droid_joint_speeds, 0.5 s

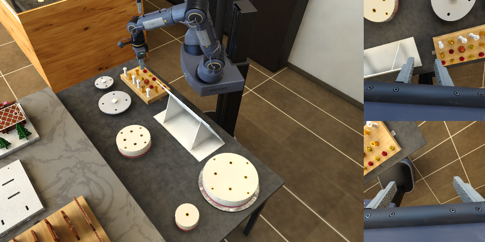R joints 23 5 1 93 -19 74 -18, 375 -423 393, 0 0 -100, 0 -100 0, 110. L joints -16 23 5 98 -23 68 37, 438 129 350, 0 1 -100, 12 -99 -1, 39. Torso joints 587. Base. Camera 499 1327 1235, -15 -65 -75, -97 23 0

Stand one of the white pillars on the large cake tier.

[0.00, 0.00, 0.00, 0.00, 0.00, 0.00, 0.00, 0.00, -0.33, 0.57, -0.01, -0.33, 0.00, -0.15, 0.57, 0.65, 0.000, 0.000, 0.000, 0.000]
